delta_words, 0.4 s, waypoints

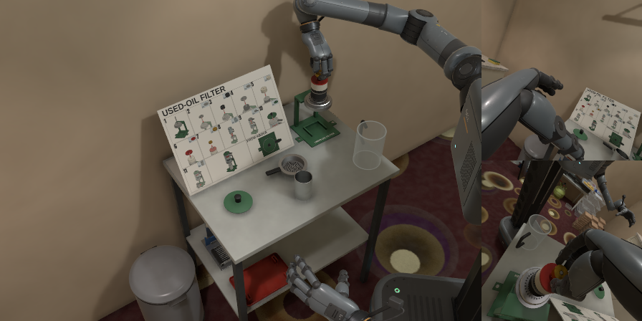R 207 983 1361, -1 100 1, 35 1 -94, 25, tips 17 27 123, 25 68 124, 6 69 124, -13 40 66. L 123 987 617, -8 31 95, 93 38 -4, 96, tips 17 13 122, 29 -106 123, 6 -107 125, -18 -107 121. Base. Camera 1978, -4 71 70, 100 6 0

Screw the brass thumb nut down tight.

R right 1 down 1 tipaway 0 close 20t504533487i499483495m500485494r500500497 L right 0 B500500500
